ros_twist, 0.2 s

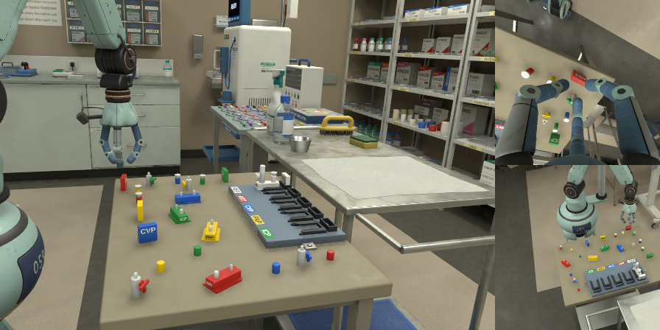R 225 299 83, 0 0 -100, 11 99 0, 29, tips 0 -23 146, 19 11 146, -19 11 146. Base. Camera 262 -757 374, 26 92 -28, 96 -26 4

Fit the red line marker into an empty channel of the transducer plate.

twist: {linear: {x: -0.003, y: -0.003, z: -0.071}, angular: {x: 0.00, y: 0.00, z: 0.00}}
gripper: {position: 0.029}
thumb: {thumb_x: 0.000, thumb_y: 0.000, thumb_z: 0.000}
index: {index_x: 0.000, index_y: 0.000, index_z: 0.000}
middle: {middle_x: 0.000, middle_y: 0.000, middle_z: 0.000}
cmd_vel: {linear: {x: 0.000, y: 0.000}, angular: {z: 0.00}}
